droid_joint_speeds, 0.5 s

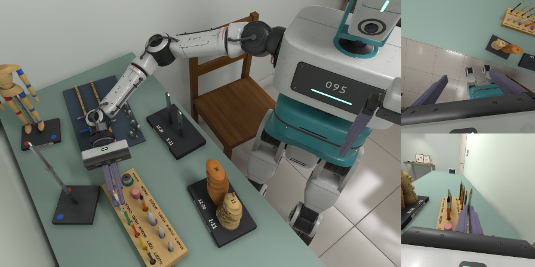R joints 38 70 -55 66 -14 55 -104, 570 -387 104, 61 75 -25, 77 -63 0, 6. L joints 152 29 -112 93 143 -100 59, 349 128 418, 0 0 -100, 0 -100 0, 128. Torso joints 358. Base. Camera 761 -12 884, -52 -31 -80, -51 86 0

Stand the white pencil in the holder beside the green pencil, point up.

[-0.05, -0.10, 0.01, -0.13, 0.01, 0.05, -0.10, 0.84, 0.00, 0.00, 0.00, 0.00, 0.00, 0.00, 0.00, 0.00, 0.000, 0.000, 0.000, 0.000]
